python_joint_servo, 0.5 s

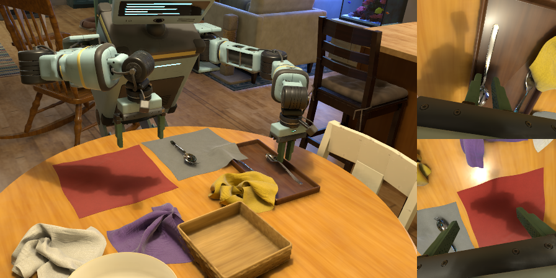R joints 142 40 -95 89 104 -97 49, 567 -234 172, 0 0 -100, 0 -100 0, 110. L joints 126 24 -93 56 93 -89 29, 676 217 53, 0 -1 -100, -6 -100 1, 20. Torso joints 291. Base. Camera 1532 -611 717, -75 47 -47, 51 86 5
right.servo_j([2.482, 0.700, -1.659, 1.548, 1.807, -1.689, 0.852])
right.gripper.move(0.110)
left.servo_j([2.206, 0.411, -1.627, 0.975, 1.629, -1.546, 0.505])
left.gripper.move(0.020)
torso.move(0.291)
base.move(0.000, 0.000, 0.000)

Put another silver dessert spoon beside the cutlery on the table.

left.servo_j([2.173, 0.408, -1.628, 0.971, 1.610, -1.516, 0.506])
